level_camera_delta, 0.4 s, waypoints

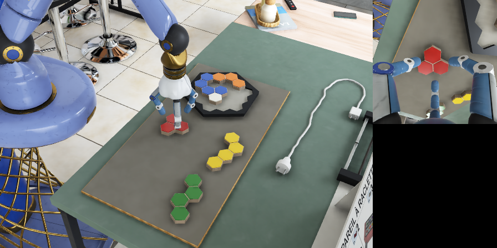R -27 813 916, 0 100 1, 92 0 -39, 63, tips 0 -40 142, 34 20 142, -34 20 142. Base. Camera 864, 0 68 73, 100 0 0

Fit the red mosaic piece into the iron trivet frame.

R498501496499498500501t500500500i500500500m500500500 B500500500
